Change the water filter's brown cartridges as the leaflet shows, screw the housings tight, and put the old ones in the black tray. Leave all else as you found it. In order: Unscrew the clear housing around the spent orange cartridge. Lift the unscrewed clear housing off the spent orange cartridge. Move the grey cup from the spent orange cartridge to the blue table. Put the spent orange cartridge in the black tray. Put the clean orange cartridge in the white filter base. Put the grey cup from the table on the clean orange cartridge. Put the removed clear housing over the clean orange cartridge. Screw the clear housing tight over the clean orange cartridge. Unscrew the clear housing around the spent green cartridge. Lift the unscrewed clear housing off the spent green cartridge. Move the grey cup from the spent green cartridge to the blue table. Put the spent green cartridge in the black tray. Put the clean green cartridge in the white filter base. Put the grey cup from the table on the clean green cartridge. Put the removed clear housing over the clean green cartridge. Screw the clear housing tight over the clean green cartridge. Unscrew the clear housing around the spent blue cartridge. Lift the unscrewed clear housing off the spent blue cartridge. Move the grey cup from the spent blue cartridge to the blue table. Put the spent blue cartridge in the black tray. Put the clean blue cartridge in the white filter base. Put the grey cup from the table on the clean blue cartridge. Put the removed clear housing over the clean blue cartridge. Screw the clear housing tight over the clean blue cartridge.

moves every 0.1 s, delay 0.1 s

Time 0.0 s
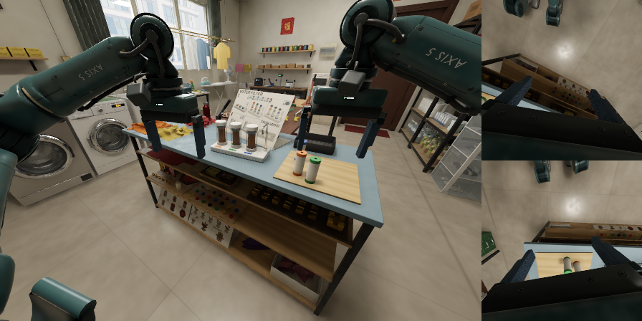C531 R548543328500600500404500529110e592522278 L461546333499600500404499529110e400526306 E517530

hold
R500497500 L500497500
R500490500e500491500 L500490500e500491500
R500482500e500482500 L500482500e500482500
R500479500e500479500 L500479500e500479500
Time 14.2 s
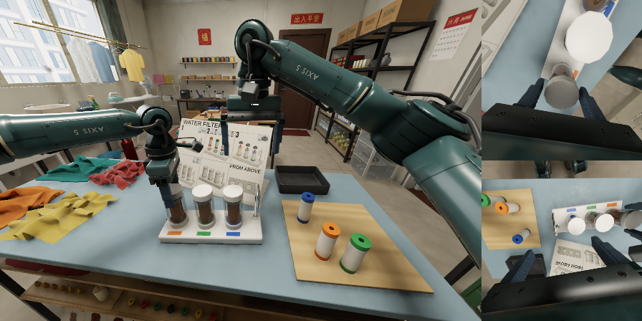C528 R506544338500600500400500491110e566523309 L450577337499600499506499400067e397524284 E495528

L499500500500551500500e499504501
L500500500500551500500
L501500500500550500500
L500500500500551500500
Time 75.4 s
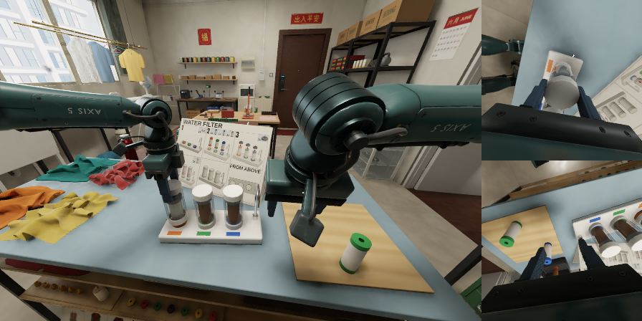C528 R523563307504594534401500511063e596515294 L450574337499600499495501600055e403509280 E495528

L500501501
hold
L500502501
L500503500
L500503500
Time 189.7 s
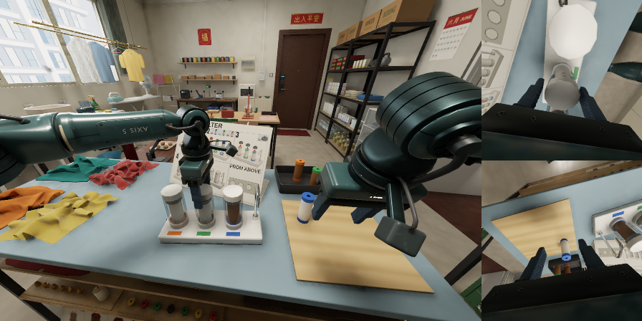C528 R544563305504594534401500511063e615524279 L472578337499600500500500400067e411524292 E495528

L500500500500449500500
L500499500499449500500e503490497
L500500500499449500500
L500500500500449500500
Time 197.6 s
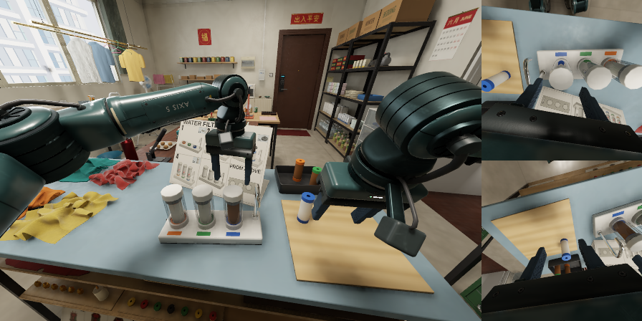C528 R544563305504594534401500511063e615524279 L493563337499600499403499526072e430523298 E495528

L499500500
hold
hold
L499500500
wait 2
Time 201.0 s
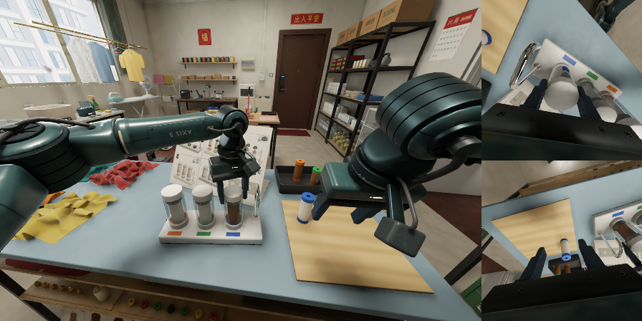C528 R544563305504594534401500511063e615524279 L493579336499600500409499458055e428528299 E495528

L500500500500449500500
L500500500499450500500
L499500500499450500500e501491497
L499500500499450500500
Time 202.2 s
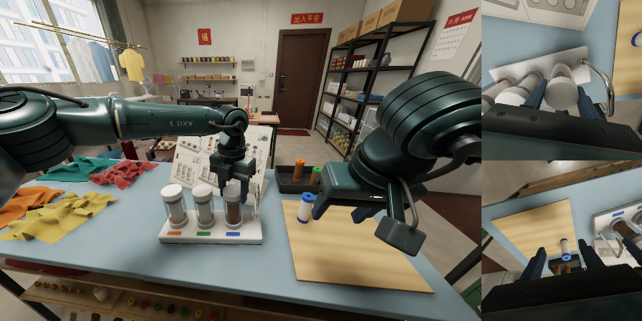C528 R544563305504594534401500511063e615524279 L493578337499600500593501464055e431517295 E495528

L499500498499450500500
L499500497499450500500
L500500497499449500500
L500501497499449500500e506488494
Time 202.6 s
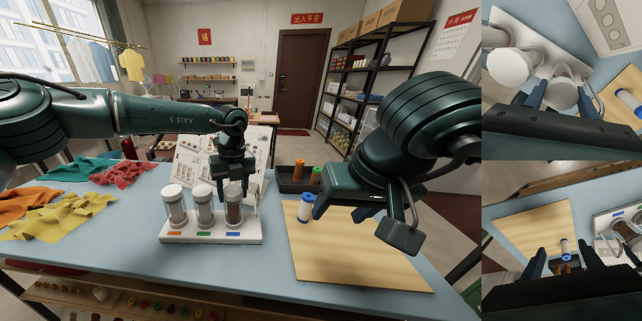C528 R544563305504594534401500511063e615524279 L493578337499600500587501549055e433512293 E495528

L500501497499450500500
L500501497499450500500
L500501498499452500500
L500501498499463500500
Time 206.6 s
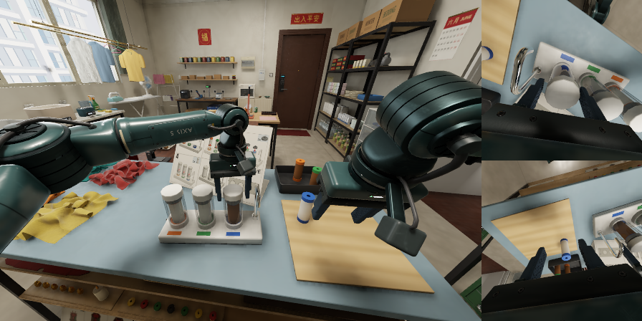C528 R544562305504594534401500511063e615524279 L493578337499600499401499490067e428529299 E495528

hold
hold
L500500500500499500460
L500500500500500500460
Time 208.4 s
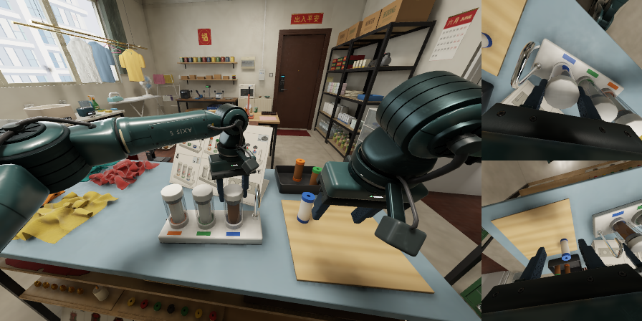C528 R544562305504594534401500511063e615524279 L493578337499600499407499463055e428528299 E495528

L502500500500449500500
L502500500500448500500
L502500500500448500500
L502500500500448500500e502491497
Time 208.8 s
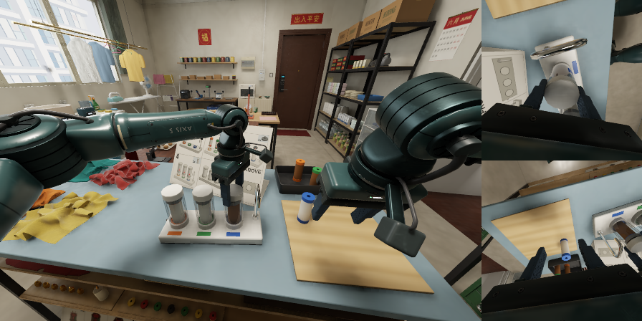C528 R544563305504594534401500511063e616524279 L493578337499600499460499408055e429525298 E495528

L502500501500448500500
L502500501500448500500
L502500501499448500500
L502500501499448500500e505490497
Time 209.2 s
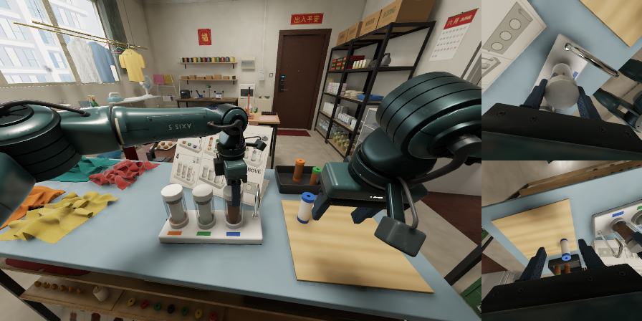C528 R544563305504594534401500511063e616524279 L493577337499600500546500411055e429521297 E495528

L502500501499448500500
L501500501499448500500
L501501501499448500500
L501501501499448500500
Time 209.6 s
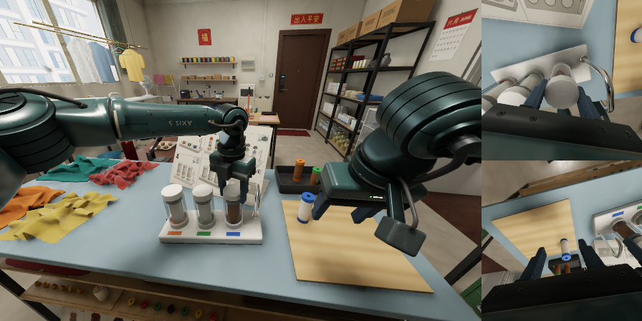C528 R544563305504594535401500511063e616524279 L493577337499600500592501461055e430518296 E495528

L501501501499448500500
L500501501499448500500e506489495
L500501501499449500500
L500501501499448500500
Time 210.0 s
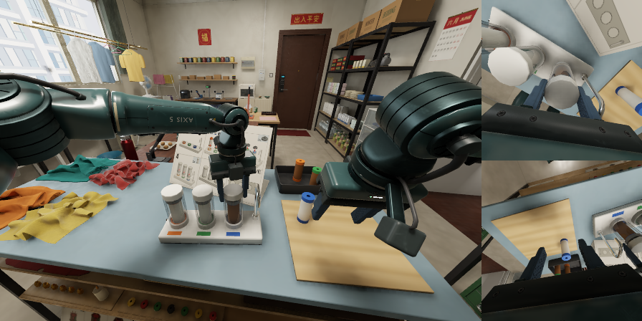C528 R544563305504594534401500511063e615524279 L493577337499600500593501537055e432513294 E495528

L500501501499447500500
L499501501499448500500
L499501501499451500500
L499501500499462500500
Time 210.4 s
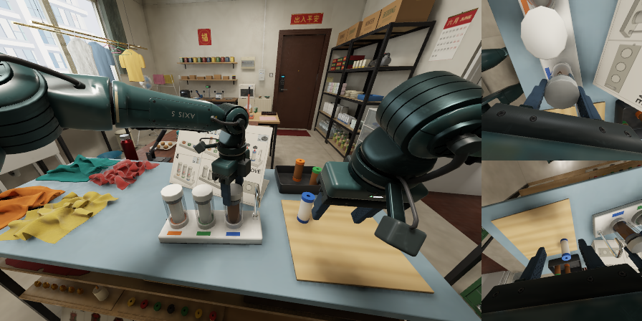C528 R544562305504594534401500511063e615524279 L493577337499600500538500592055e435509292 E495528

L499501500499474500500
L499501500499487500500
hold
hold
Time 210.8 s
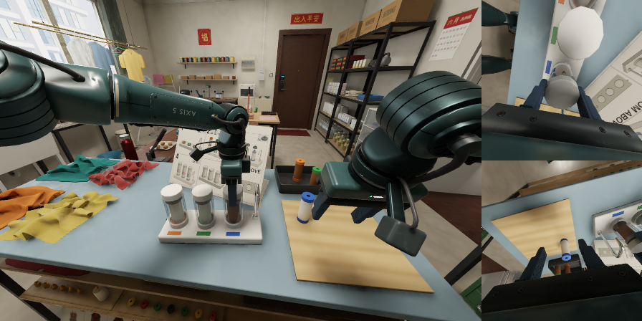C528 R544562305504594534401500511063e615524279 L493577337499600500497500600055e436506290 E495528

L499501500499500500514
L499501500499500500512
hold
hold
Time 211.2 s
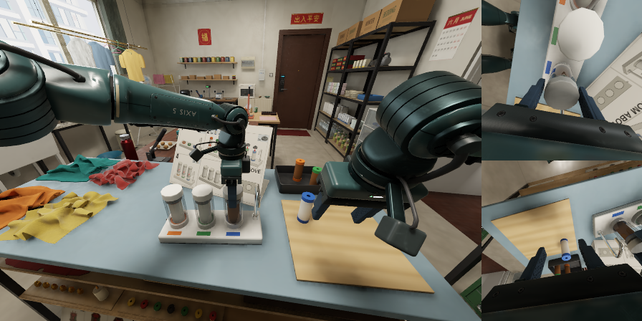C528 R544562305504594534401500511063e615524279 L493577337499600500497500600067e437506290 E495528

L500500500500503500500
L500500500500515500500
L501500500500530500500
L501500500500541500500e496506504
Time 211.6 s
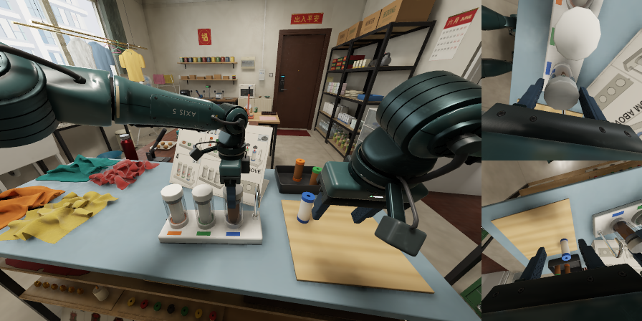C528 R544562305504594534401500511063e615524279 L493577337499600499507501600067e436507291 E495528

L500500500500547499500
L500500500500550499500
L500500500501551500500
L500500500501551500500
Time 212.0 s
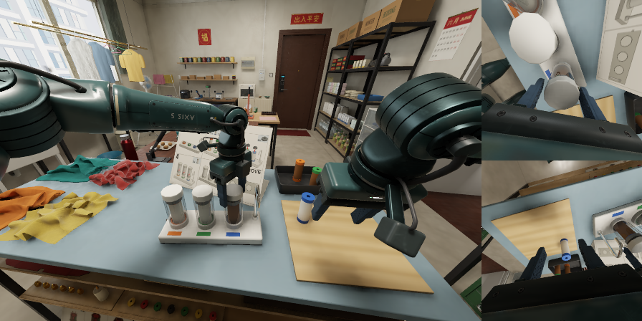C528 R544563305504594534401500511063e615524279 L493577337499600499569501573067e434511293 E495528

L500500499500551500500
L501500500500551499500
L501500500500551499500
L500500500500550500500e498507502
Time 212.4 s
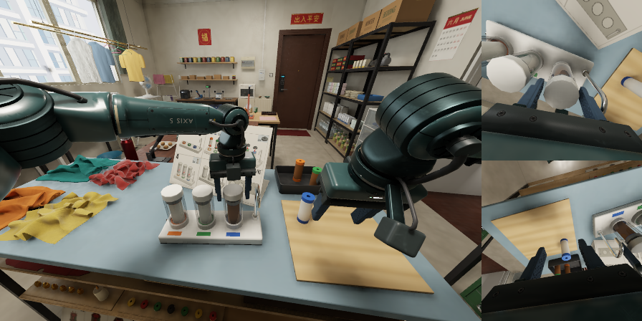C528 R544563305504594534401500511063e615524279 L493577337499600499600501503067e431516295 E495528

L500500500500550500500
L500500500500552500500
L499500500501551500500
L500500500501551499500
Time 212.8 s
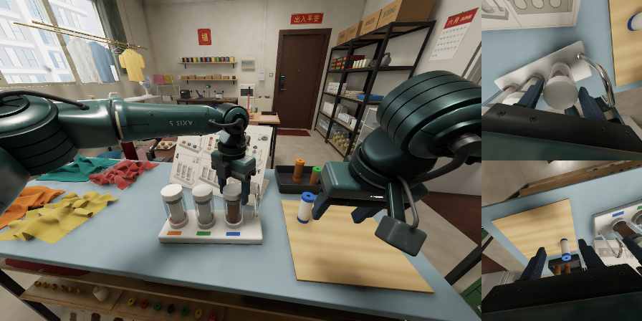C528 R544562305504594534401500511063e615524279 L493577337499600499574500432067e430519296 E495528

L501500500500551500500
L500500500500551500500
L500500500500551500500e499505502
L500500500500551500500
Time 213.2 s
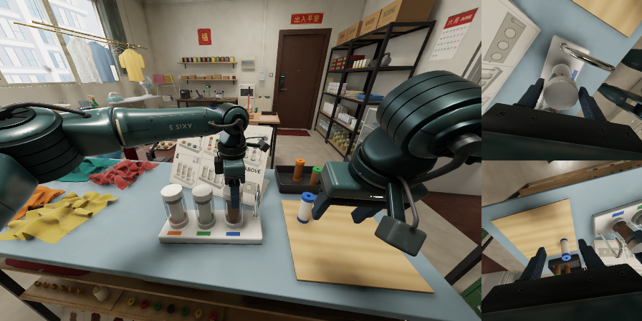C528 R544562305504594534401500511063e615524279 L493577337499600500504500400067e429524298 E495528

L501500500500551500500
L500501500500551500500
L500500500500551499500
L500500500500551500500
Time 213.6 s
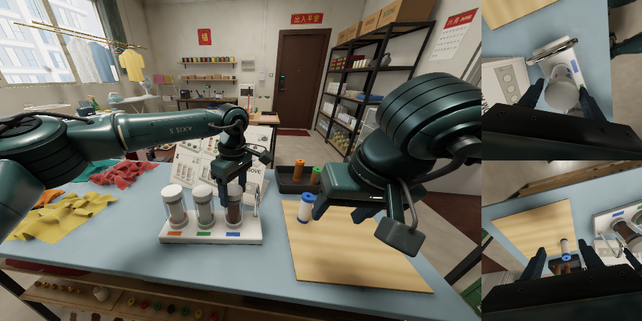C528 R544563305504594534401500511063e615524279 L493577337499600499433499426067e429527299 E495528

L500500500500550500500
L500500501500538500500
L500500500500525500500
L500500500500513500500
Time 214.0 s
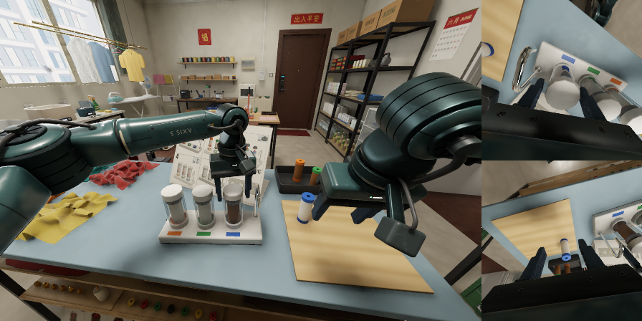C528 R544563305504594534401500511063e615524279 L493577337499600499401499486067e428530299 E495528

hold
hold
L500500500500499500460
L500500500500500500460
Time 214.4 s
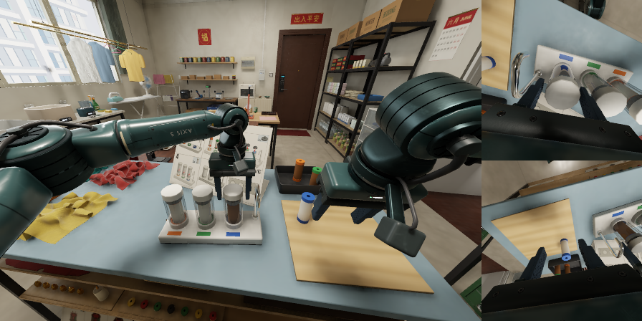C528 R544563305504594534401500511063e615524279 L493577337499600499400499498067e428530299 E495528

L500500500500500500460
L501500500500500500460
L501500500500500500490
L501500500500500500490
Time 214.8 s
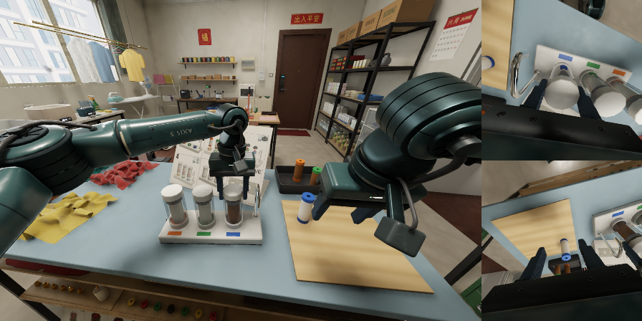C528 R544563305504594534401500511063e615524279 L493577337499600499400499497055e428530299 E495528

L501500500500500500490
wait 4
L501500500500488500500
L501500500500474500500e500493498
L502500500500462500500
L502500500500453500500
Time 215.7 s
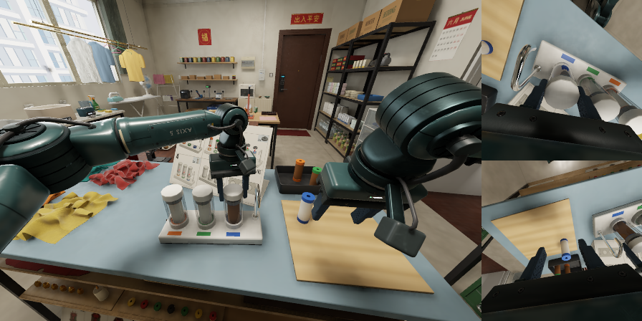C528 R544563305504594534401500511063e616524279 L493577337499600499404499472055e428529299 E495528

L502500500500448500500
L502500500500447500500
L503500501500448500500
L503500501500448500500
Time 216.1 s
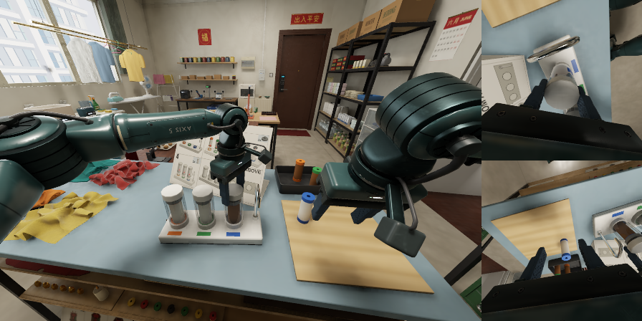C528 R544563305504594534401500511063e616524279 L493577337499600500451499413055e428526298 E495528

L503500501500448500500e505491498
L503500502499448500500
L502500502499447500500
L502500502499448500500
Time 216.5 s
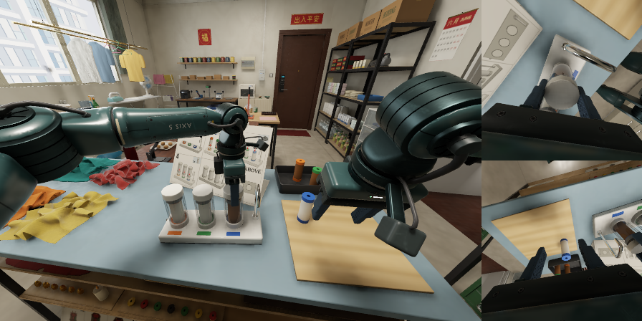C528 R544562305504594534401500511063e616524279 L493577337499600500527500404055e429523298 E495528

L502500502500447500500e505490497
L502500502500447500500
L502500502499447500500
L501500502499448500500
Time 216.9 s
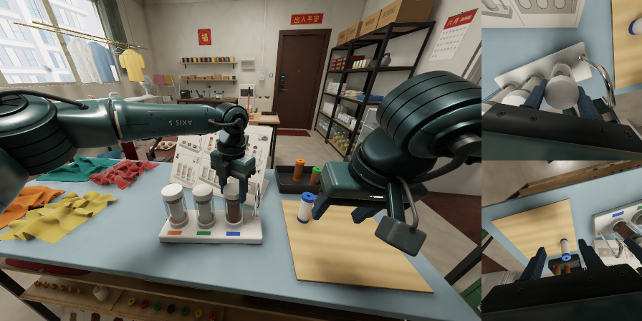C528 R544562305504594535401500511063e616524279 L493577337499600500587501451055e430519296 E495528

L501501502500448500500
L500501502500448500500e505489496
L500501502499447500500
L500501502499447500500
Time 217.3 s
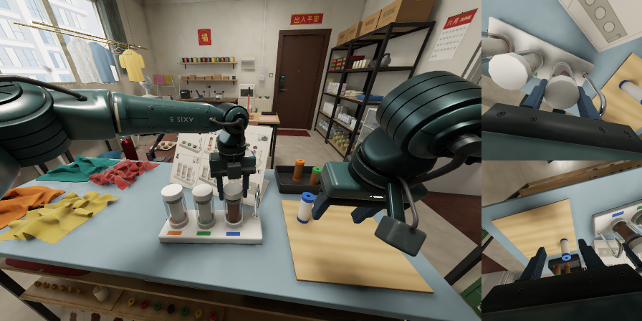C528 R544562305504594535401500511063e615524279 L493577337499600500596501528055e432515295 E495528

L499501502500448500500
L499501501500448500500
L499501502499448500500
L499501501499449500500e507488493
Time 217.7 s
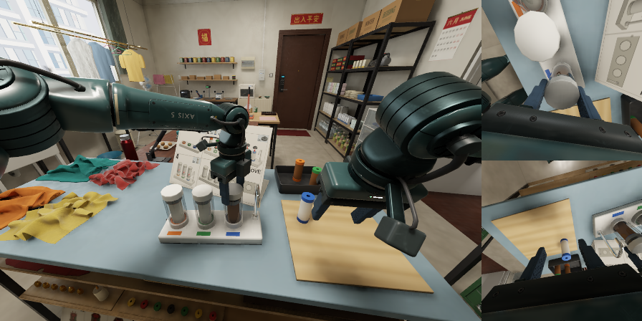C528 R544563305504594534401500511063e615524279 L493577337498600500548501588055e434510293 E495528

L499501501499461500500
L499501501499475500500
L498501501499487500500
hold
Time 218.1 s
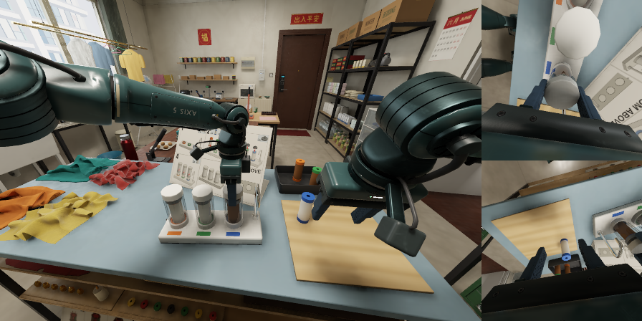C528 R544563305504594534401500511063e615524279 L493577337499600500499500600055e437506290 E495528

hold
L499501501499499500514
L499501501499499500512
hold
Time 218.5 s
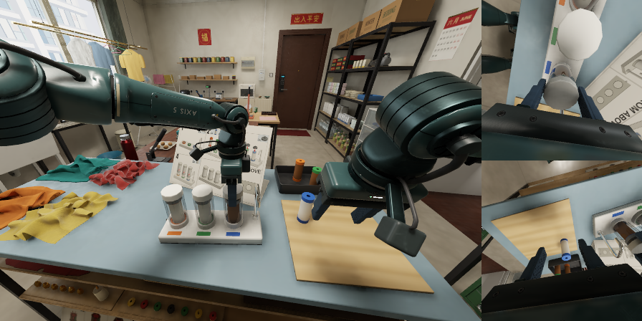C528 R544563305504594534401500511063e615524279 L493577337499600500497500600064e437506290 E495528

hold
L500500499500503500500
L500500500500516500500
L500500500500530499500
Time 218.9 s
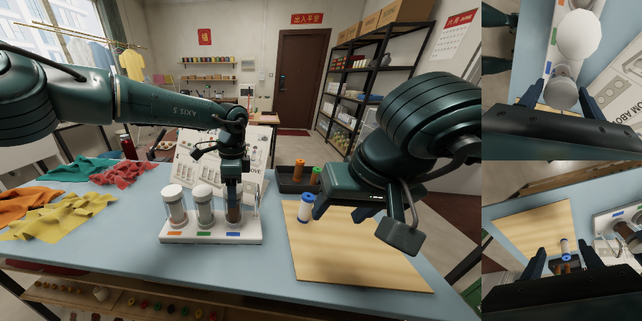C528 R544563305504594534401500511063e615524279 L493577337499600499502501600067e437506290 E495528

L500500500500541499500
L500500499501548500500
L501500500501550500500
L501500500500551500500
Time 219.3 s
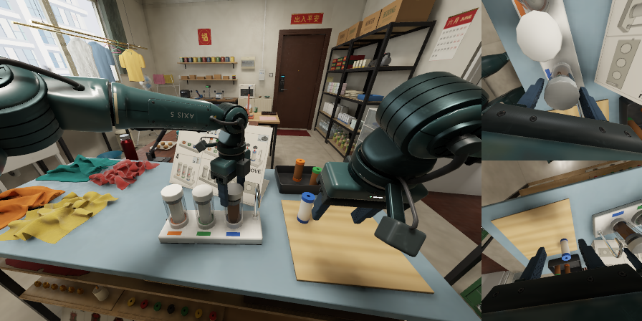C528 R544563305504594534401500511063e615524279 L493577337499600500562501579067e434510292 E495528

L500500500500551500500
L500500500500550499500
L500500500500551499500
L501500500500551500500
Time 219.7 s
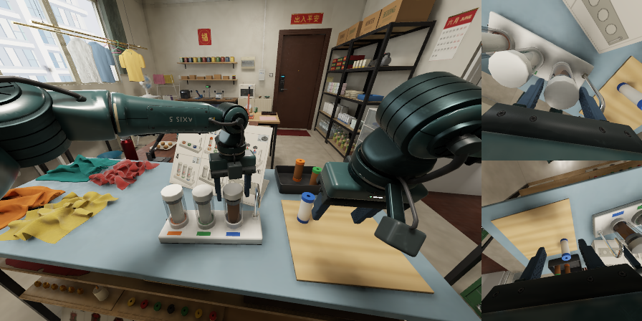C528 R544563305504594534401500511063e615524279 L493577337499600499599501513067e431515295 E495528

L500500500500551500500e498506502
L500500500501551500500
L500500500501551500500
L500500500500550500500
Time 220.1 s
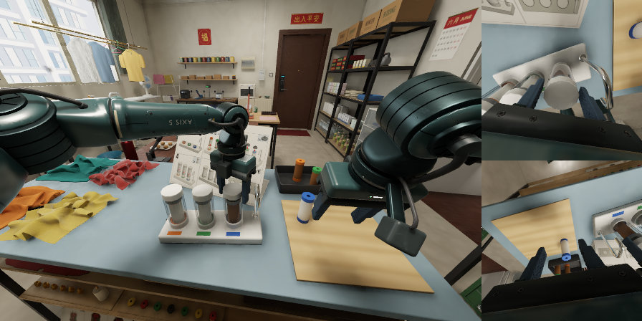C528 R544563305504594534401500511063e615524279 L493577337499600500580501440067e430518296 E495528

L500500500500551499500
L500500500500551499500
L500500500500552500500
L500500500500551500500
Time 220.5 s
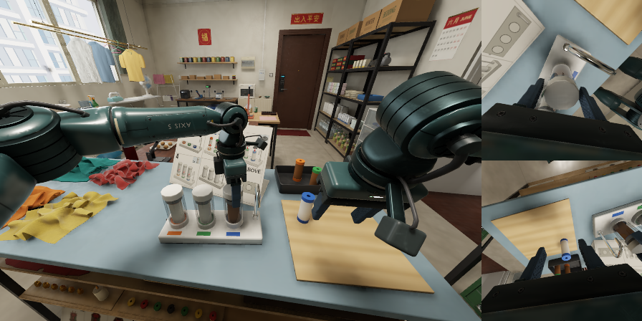C528 R544562305504594534401500511063e615524279 L493577337500600500514500401067e429523297 E495528

L501500500500551500500
L500500500500551500500e500504501
L500500500500550500500
L500500500501551500500
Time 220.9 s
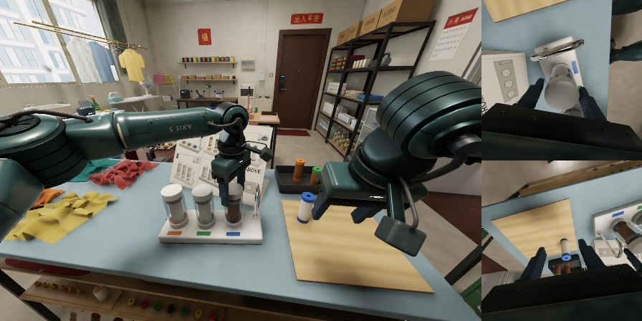C528 R544562305504594534401500511063e615524279 L493577337499600499441499420067e429526298 E495528

L500500500501551500500
L500500500500549500500
L500500501500538500500
L500500500500524500500
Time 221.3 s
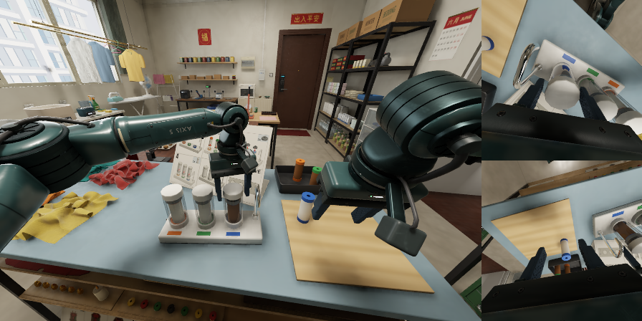C528 R544562305504594534401500511063e615524279 L493576337499600500402499481067e428528299 E495528

L500500500500512500500
L500500500500504500500
hold
L500500500500500500460
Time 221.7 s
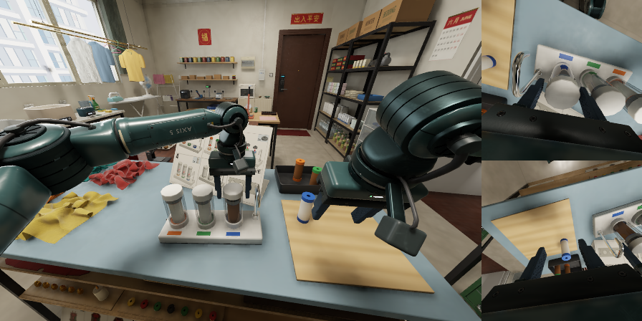C528 R544562305504594534401500511063e615524279 L493577337499600500400499497067e428529299 E495528

L500500500500500500460
L500500500500500500460
L501500500500500500460
L501500500500500500490
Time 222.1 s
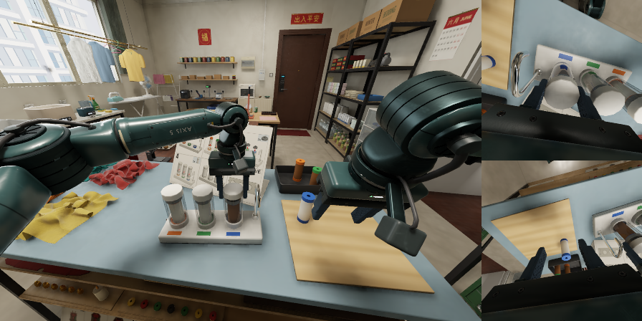C528 R544562305504594534401500511063e615524279 L493577337499600500400499497055e428529299 E495528

L501500500500500500490
L501500500500500500490
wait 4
L501500500500488500500
L501500500500474500500
L501500500500462500500
L502500500500452500500e502491498
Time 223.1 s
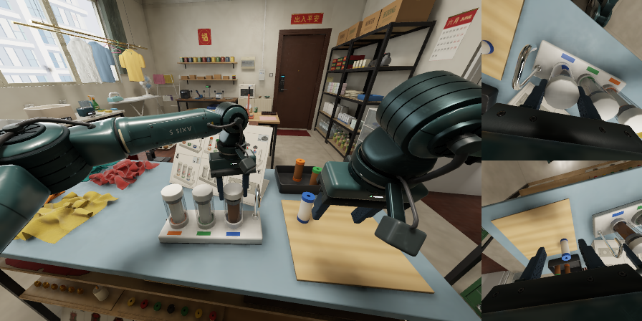C528 R544562305504594534401500511063e616524279 L493577337499600500404499472055e428529299 E495528

L502500500500448500500
L502500500499448500500
L502500500499448500500
L502500500499448500500
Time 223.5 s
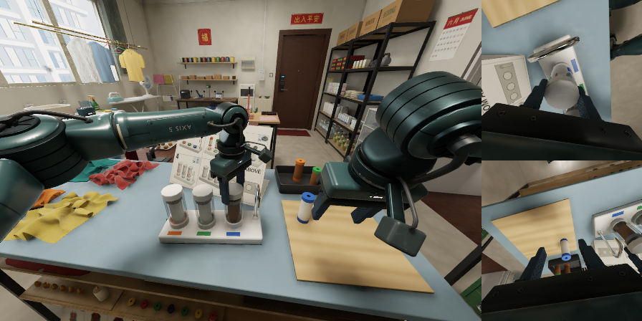C528 R544563305504594534401500511063e616524279 L493577337499600500451499413055e429526298 E495528

L502500501499448500500
L502500501499447500500e503490497
L502500501499448500500
L502500501499448500500
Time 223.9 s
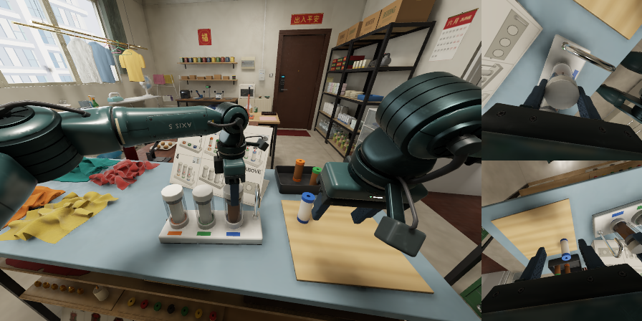C528 R544563305504594535401500511063e616524279 L493577337499600500527500404055e429523298 E495528

L502500501499448500500
L502500502499448500500
L501500502499447500500
L501500501500447500500e504489496
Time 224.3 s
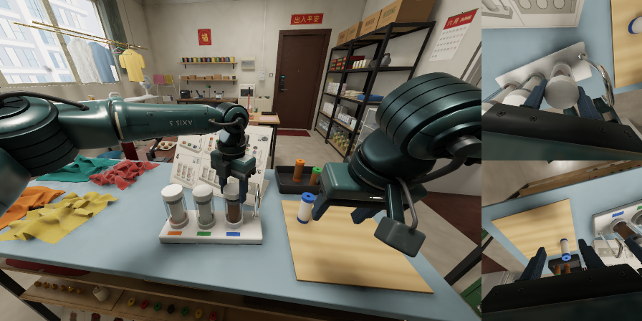C528 R544563305504594535401500511063e616524279 L493576337499600500587501451055e430519296 E495528

L501501501500448500500
L501500502499448500500
L500500502499446500500
L500501501500447500500
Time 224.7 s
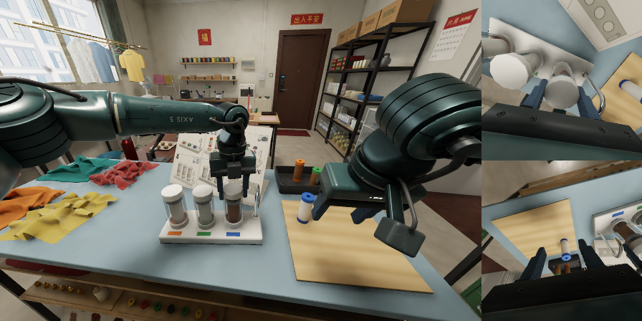C528 R544563305504594535401500511063e616524279 L493576337499600500596501527055e432515295 E495528

L500501501500447500500e506488494
L500501501499448500500
R500500500 L500500501499448500500
L499499501499450500500
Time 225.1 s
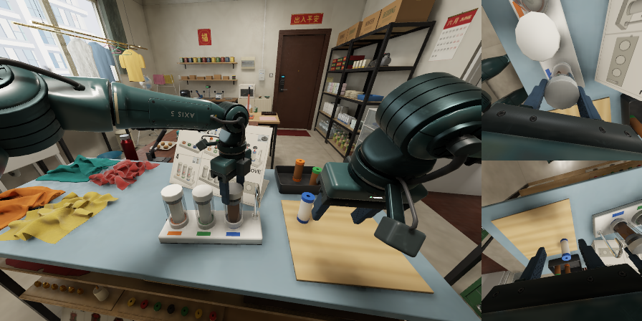C528 R544563305504594534401500511063e615524279 L493576337499600500540501592055e435509292 E495528

L499499501500460500500
L499498500499473500500
L500498500500487500500
L500499500
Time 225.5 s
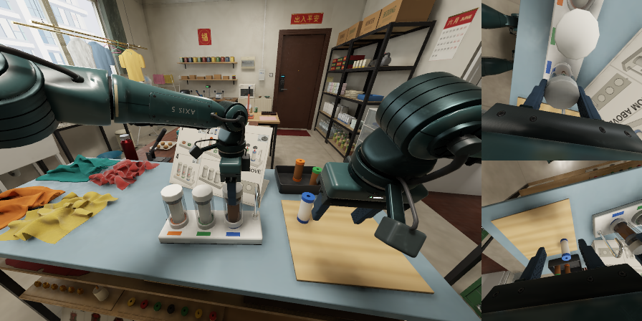C528 R544563304504594534401500511063e615524279 L493576337500600499498501600055e436507291 E495528

hold
hold
L500492500
L500482500
L500469501
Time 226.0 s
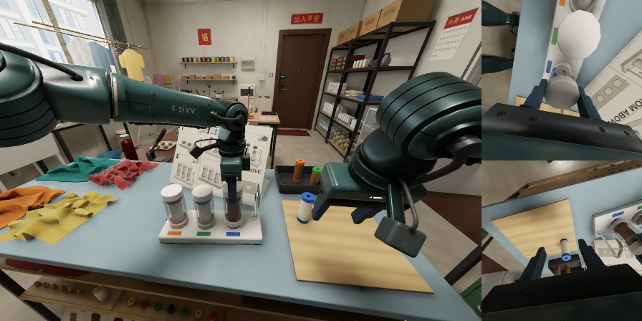C528 R544563304504594534401500511063e615524279 L493574337499600499497501600055e436506290 E495528

R499500501 L499459501
R492498504 L499452501
R482496508 L499451501500500501500
R470494514 L493456500
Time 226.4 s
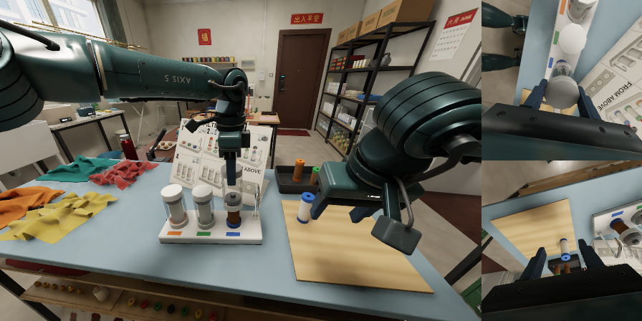C528 R543562305504594534401500511063e614524281 L493557337500600500498500600055e437501287 E495528

R461493518 L485464499
R456494520 L470477498
R456496521e458486524 L458489496
R455499521e458488521 L451494495e461493485
